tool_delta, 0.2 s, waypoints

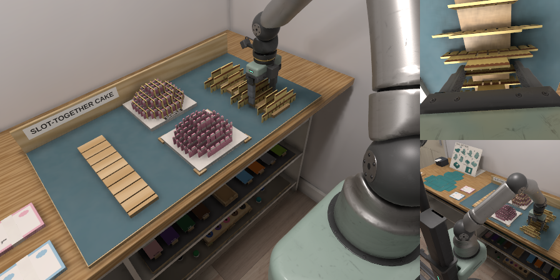R 129 555 790, 0 100 0, 76 0 65, 89. Base. Camera 600, -5 69 72, 100 8 0

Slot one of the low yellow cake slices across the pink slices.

R499491468500500514494
